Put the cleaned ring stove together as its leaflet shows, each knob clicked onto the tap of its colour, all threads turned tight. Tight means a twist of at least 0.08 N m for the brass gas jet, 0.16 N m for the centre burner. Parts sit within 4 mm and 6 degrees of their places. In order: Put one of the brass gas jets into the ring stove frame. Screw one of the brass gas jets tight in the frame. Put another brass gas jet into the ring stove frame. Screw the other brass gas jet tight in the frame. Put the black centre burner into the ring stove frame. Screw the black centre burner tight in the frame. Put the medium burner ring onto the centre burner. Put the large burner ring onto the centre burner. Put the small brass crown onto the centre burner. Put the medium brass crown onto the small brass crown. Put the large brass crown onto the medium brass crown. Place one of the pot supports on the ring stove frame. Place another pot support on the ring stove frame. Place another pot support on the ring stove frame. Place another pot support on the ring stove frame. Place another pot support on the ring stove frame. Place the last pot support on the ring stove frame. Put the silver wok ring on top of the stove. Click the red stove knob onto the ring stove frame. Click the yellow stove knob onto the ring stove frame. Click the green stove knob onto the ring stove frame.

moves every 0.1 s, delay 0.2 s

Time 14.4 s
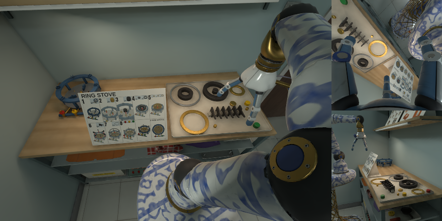C552 R569592333500600501411501454142t500418647i571541647m429541647e539532257

hold
R501505502500509500500t500506500i495497500m505497500
R501514506500523501500t500512500i490494500m510494500
R502520508501532501500i490494500m510494500
R502521509501535501500t500509499i491495499m509495499
R503520508501535501500t500506500i491495500m509495500
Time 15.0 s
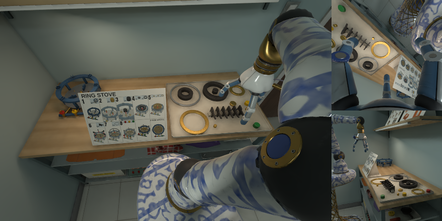C552 R570597335500600501402500479127t500429647i562536647m438536647e536531260

R503520509500535501500t500505500i490495500m510495500
R503521509500535501500t500506500i490494500m510494500
R502521509500536501500t500507500i490494500m510494500
R502520508500535501500t500508500i490494500m510494500
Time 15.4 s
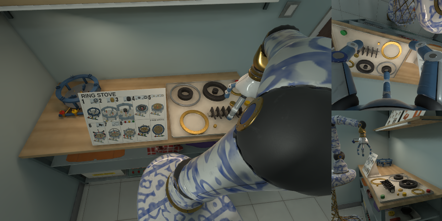C552 R571605339498600502405498530106t500436647i551530647m449530647e531529268

R502520508500535501500t500508500i490494500m510494500
R503521508501535501500t500508500i490494500m510494500
R503521508500535502500t500508500i490494500m510494500
R503520509500535502500t500509500i489494500m511494500
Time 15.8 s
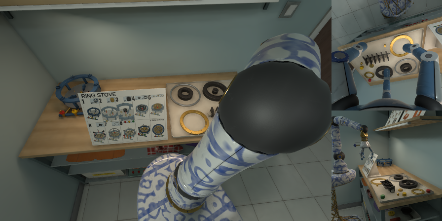C552 R572614342497600503431496573081t500446647i540523647m460523647e529529276

R503520509500536502500t500509500i489494500m511494500
R502521508500535502500t500512500i489494500m511494500
R502521508499535502500t500512500i489494500m511494500
R503521509499535502500t500512500i493496500m506496500
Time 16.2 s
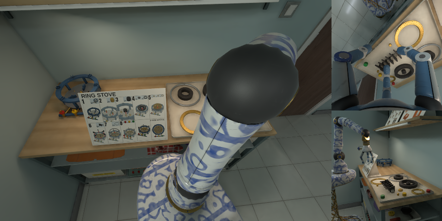C552 R573623346495600504476495597055t500457647i527516647m473516647e527529286

R503521509499535502500t500512500i495497500m505497500
R503520508499535502500t500512500i496498500m504498500
R502520508499535502500t500504500i498498499m503499499
R502521509499535502500t500508497i487492494m513492494
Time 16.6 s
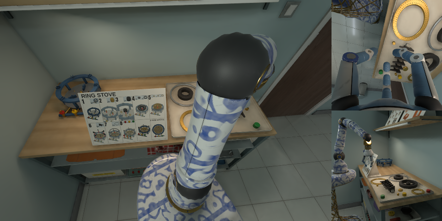C552 R574632349494600505526497597034t500472647i520512647m480512647e525531297

R502521508499535502500t500503500i499499500m501499500
R503520508499535502500t500505498i495497498m505497498e495511527
R503520508499535503500t500511496i489494494m511494494e495512528
R503520509499535503500t500499500i503502501m497502501
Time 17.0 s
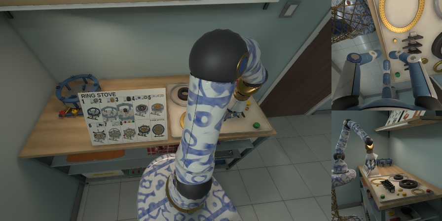C552 R575641353493600506570501571021t500478646i514508645m486508645e523535309

R503521509499535503500t500499502i506504503m494504503
R503521508499535502500i510506505m490506505
R502521508498535503500
R502520508498535503500
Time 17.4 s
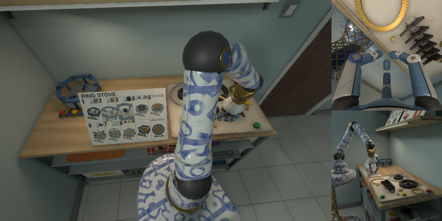C552 R576649357492599507596505528023t500479646i516509646m484510646e522541320

R503520508498535503500
R503521508498535503500
R502521508498534503500e498520523
R502521507498534503500e498520522
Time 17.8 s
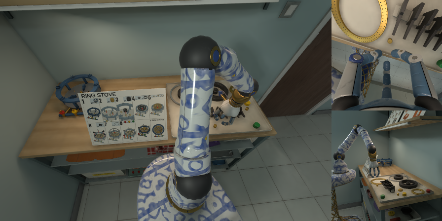C552 R577658360491599508597511478025t500479647i518510647m482511647e522548330

R502521507498535503500e499520520
R502520505499528503500e501517516
R501517503499515502500
R500510500500505500500
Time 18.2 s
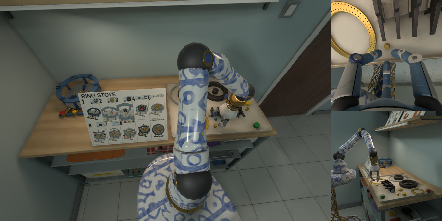C552 R578667363490599509576514436025t500479647i518510647m482511647e522557339

R500505500
hold
hold
hold
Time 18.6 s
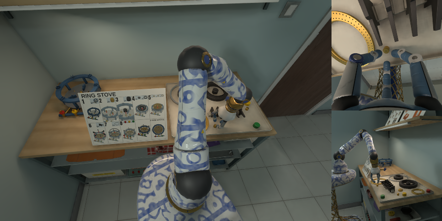C552 R578670363490599509573514433025t500479647i518510647m482511647e522559340

R500501500
R500503500
R499505501
R499505501
R499505501
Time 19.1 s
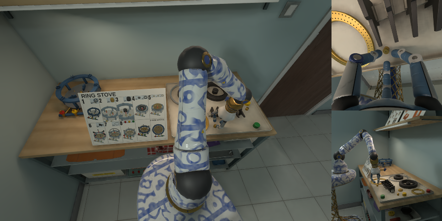C552 R578671364490599509573514433025t500479647i518510647m482511647e522559341

R500506501
R500506502
R499506502
R499505501
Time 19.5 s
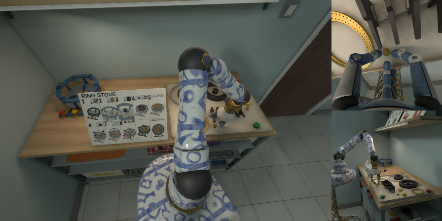C552 R577674364490599509573514433025t500479647i518510647m482511647e523560342

R499505501
R500505501
R500506500
R500506500
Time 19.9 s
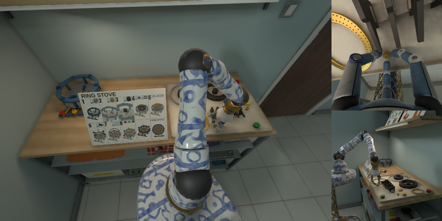C552 R577676365490599509573514433025t500479647i518510647m482511647e523562343

R500506500
R500506500
R500505499
R500504500
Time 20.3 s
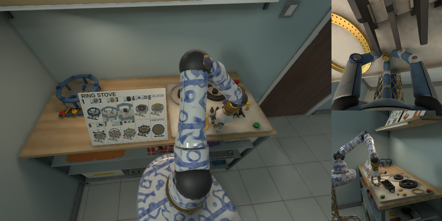C552 R577679365490599509573514433025t500479647i518510647m482511647e524563344

R500505500
R500500500
hold
hold
